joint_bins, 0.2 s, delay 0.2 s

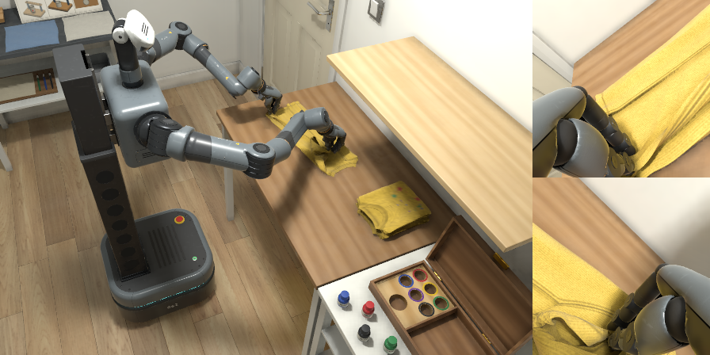R joints 69 52 -77 83 58 -49 49, 725 -174 34, -2 -1 -100, 99 15 -2, 0, tips 15 41 124, 24 53 126, 6 52 126, -13 48 121. L joints 67 58 -82 112 39 -70 90, 605 117 31, 0 -1 -100, -99 -15 0, 0, tips 16 -38 124, 24 -51 125, 6 -51 125, -13 -48 121. Torso joints 511. Base. Camera -90 -1329 1300, 29 63 -72, 92 -40 3

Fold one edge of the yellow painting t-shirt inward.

126 129 128 129 120 132 133 94 126 96 133 130 151 129 128 145 129 127 145 128 127 127 127 128 121 128 131 93 126 159 133 130 106 129 128 112 129 126 110 128 128 128 128 128
